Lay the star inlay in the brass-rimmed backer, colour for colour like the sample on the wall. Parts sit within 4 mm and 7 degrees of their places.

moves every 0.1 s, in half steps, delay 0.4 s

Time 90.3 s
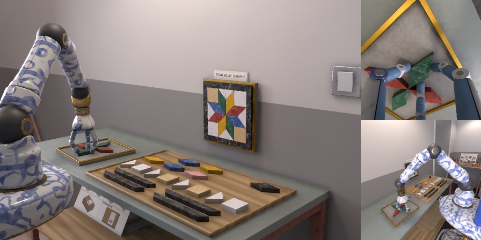C512 R399614640501600499412501548045t500468647i527515646m475514646e395500577

R532474468t500490500i510506501m489507501
R556488445500504500500t500488500i511507500m488507500
R575494425500506500500i508505500m492505500
R586494415500506500500
R586496413500506500500
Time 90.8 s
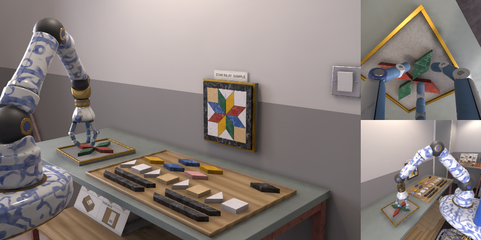C512 R402605636502600499413502549056t500463646i531518646m469517646e395495572

R586498413498506500500m499501500
R587498416498506500500
R588498414498506500500
R588498414500506500500
R586500413500506500500
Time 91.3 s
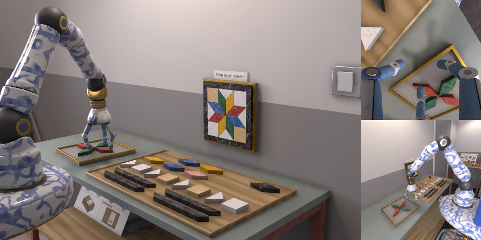C512 R424604614501600499416501554073t500455647i539522646m461522646e403487557

R586500413498506500500
R586500413498506500500
R587502416498506500500e526504475
R586502415498506500500e530506478
R586502413500506500500e535508475
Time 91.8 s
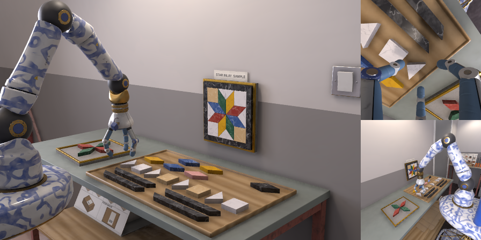C512 R446604593500600499418501558074t500455647i539522646m461522646e408485548

R586502411500506498500
R588504414499506498500
R587504416498508500500
R586506415500508500500
R586506413500506498500
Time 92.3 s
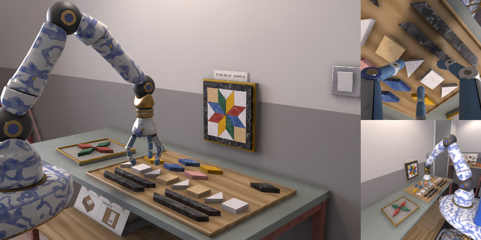C512 R470604569499600500422500562074t500455647i539522646m461522646e417486540

R586504413499506498500
R586506413498506500500
R586508413500506500500
R586508415500506498500
R586508415500506498500
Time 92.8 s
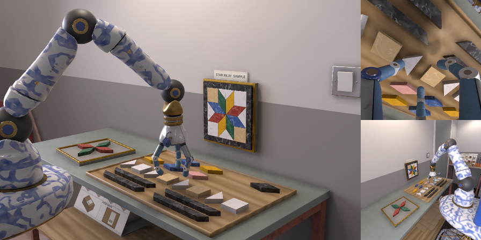C512 R496606543499600499426500568074t500455647i539522646m461522646e433495530

R586510415499506498500
R586510415499506498500
R577510426500506498500
R561512440500504498500
R540510462499504498500
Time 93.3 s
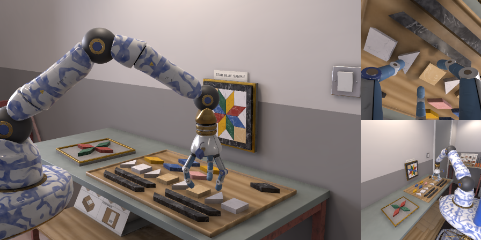C512 R517608522498600500430499571074t500455647i539522646m461522646e445506521

R518504486
hold
hold
R500500500
R500508500
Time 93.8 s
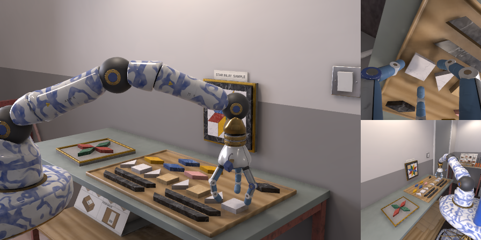C512 R534610506499600499433499574074t500455647i539522646m461522646e457526513

R500520502
R500526502
R500522500
R498514500
hold
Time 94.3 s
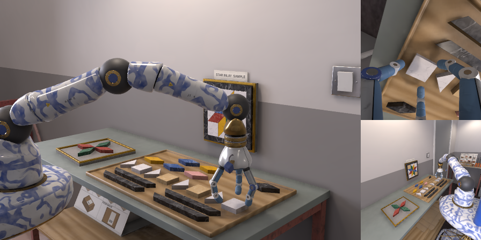C512 R534613506499600499433500574074t500455647i539522646m461522646e457526513

hold
R500500500
Rt500505500i496497500m504498500
hold
Rt500505500i496498500m504498500
Rt500505500i496498500m504498500
Rt500505500i496498500m504498500
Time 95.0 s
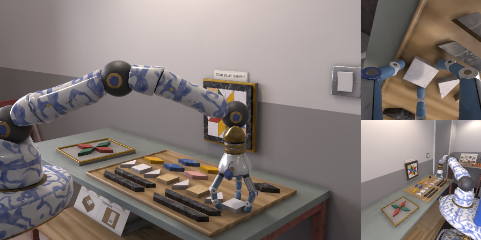C512 R534616506499600499433500574074t500455647i539522646m461522646e457528513

Rt500505500i496498500m504498500
Rt500505500i500501500m500501500
Rt500501500i499500500m501500500
Rt500503499i494497499m506497499
Rt500506498i489494497m511493497
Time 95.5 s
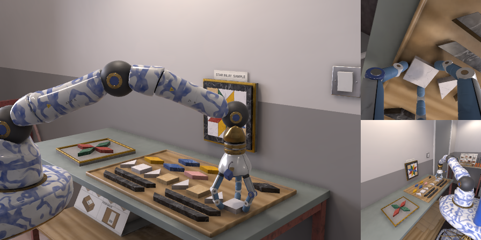C512 R534616506499600499433500574060t500464647i534519647m466519647e457528513

Rt500509497i487492496m513492496
Ri488493497
R500496500i488494497m512494497
R500492500
R500484500t500507498
R500474500
R500466500
R500458500
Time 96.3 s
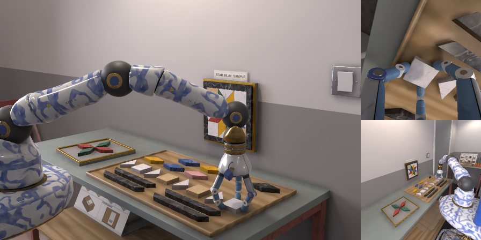C512 R534616506499600499433500574056t500467646i533518646m467518646e457527513

R500464500
Ri488495497m513495497
R500496500
hold
hold
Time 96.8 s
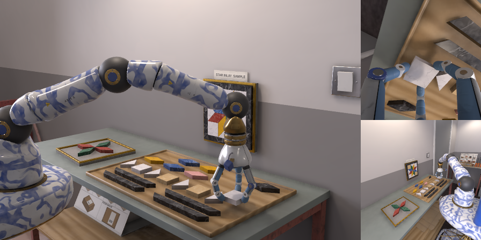C512 R534608506499600499433500574056t500467646i532518646m467518646e456524513

hold
R482496523500492500500
R464492549500484500500
R446490572500478500500e467438537
R437492584500474500500
R434494589500474500500
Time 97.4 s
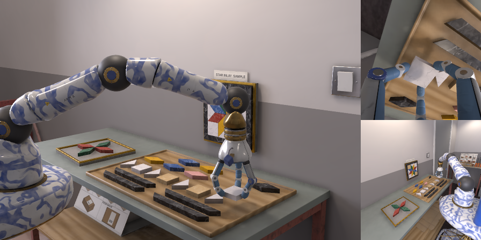C512 R533607508499600499432500573056t500467646i533518646m467518646e455522514

R433494591501474502500
R433496591501472502500i487496497m513496497
R433496591500472502500
R434496589500474502500
R434498589500474502500
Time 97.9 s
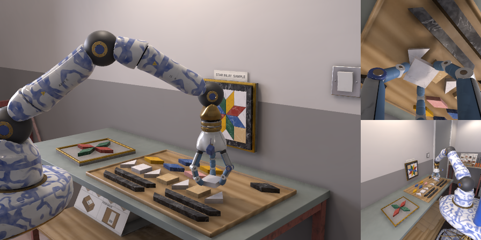C512 R516605530500600499416500555056t500467646i533518646m467519646e444505523

R434498589500472500500
R433498591502472500500
R434498589501474502500
R434500589500474502500
R433500591500472500500
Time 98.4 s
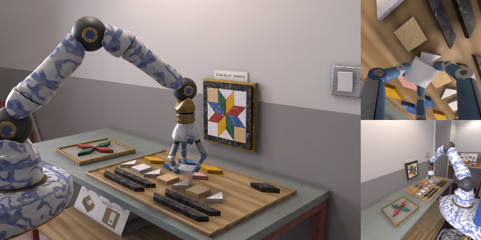C512 R497604555500600499405500531056t500467646i532519646m467519646e434496532

R434500589500472500500
R434500589500474502500
R434502589500474502500e480500541
R433502591502472500500e482502543
R433502591502472500500
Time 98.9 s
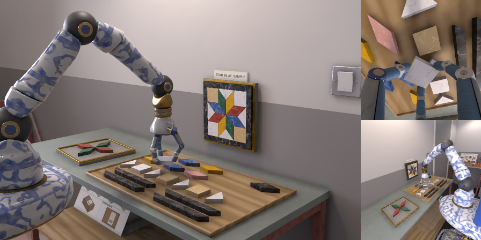C512 R479605580500600498400500505056t500467646i532519646m467519646e427493541

R434502589500474500500
R434504589500474500500
R433502591502472500500
R434504589501472502500
R434504589500474500500
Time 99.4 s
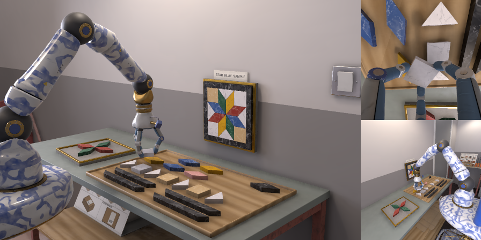C512 R461605604500600498402500479056t500467646i532519646m467519646e423495553

R434506589500472500500
R432506589502472500500
R437506586502474500500t500505499i486496497m514496497
R446506572500478500500
R461508554500484500500
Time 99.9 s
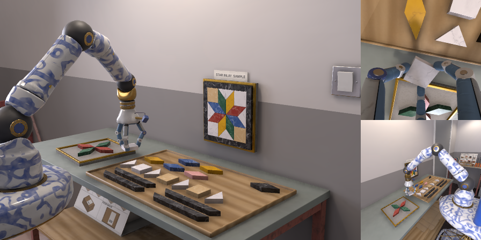C512 R442607629501600498411499454056t500467646i532519646m467519646e419501566

R479504528502492500500
hold
R500498500
hold
R500502500
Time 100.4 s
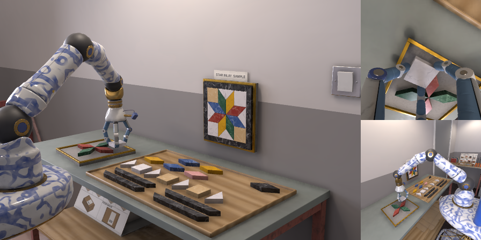C512 R430609646501600497421499439056t500467646i532519646m467519646e416509577

R500512498
R500524498
R500524500
R498516500
R499510498
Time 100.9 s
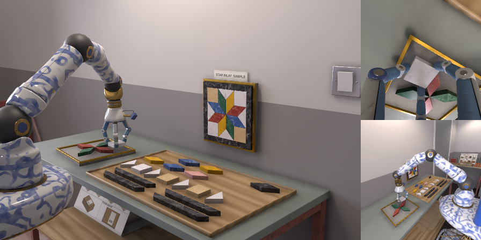C512 R430610646501600498421499439056t500467646i532519646m467519646e416509577

R500506500
hold
hold
Rt500503499i489497497m510497497
Rt500501499i496499499m504499499
